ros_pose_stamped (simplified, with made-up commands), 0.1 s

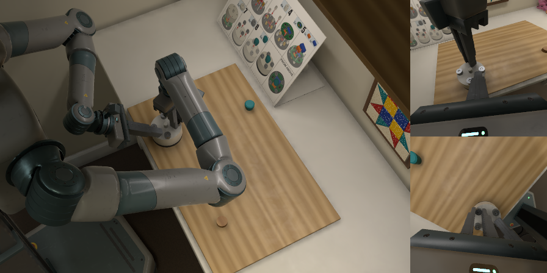R 504 -28 73, -1 0 -100, -97 -25 1, 19. L 433 -23 72, 73 -31 -61, -39 -92 0, 0. Base. Camera 34 -846 1534, 30 42 -86, 79 -61 -2
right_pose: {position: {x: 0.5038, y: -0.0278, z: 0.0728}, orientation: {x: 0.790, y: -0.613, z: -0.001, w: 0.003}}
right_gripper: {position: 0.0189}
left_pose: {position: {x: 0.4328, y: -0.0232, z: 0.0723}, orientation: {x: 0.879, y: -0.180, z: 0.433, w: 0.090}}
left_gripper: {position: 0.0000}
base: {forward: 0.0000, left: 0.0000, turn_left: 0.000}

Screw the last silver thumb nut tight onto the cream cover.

right_pose: {position: {x: 0.5033, y: -0.0282, z: 0.0721}, orientation: {x: 0.790, y: -0.613, z: -0.002, w: 0.005}}
right_gripper: {position: 0.0130}
left_pose: {position: {x: 0.4328, y: -0.0230, z: 0.0686}, orientation: {x: 0.881, y: -0.181, z: 0.428, w: 0.088}}
